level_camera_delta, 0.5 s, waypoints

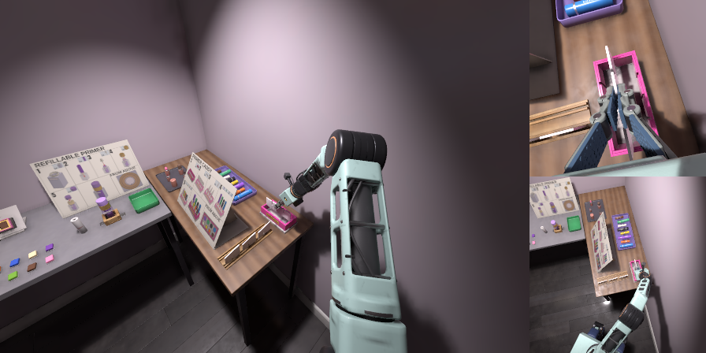R 65 668 698, -37 84 40, 74 0 68, 3. Base. Head -5 35. Camera 761, 0 58 82, 100 0 0

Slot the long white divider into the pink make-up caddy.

R501514499503500503497
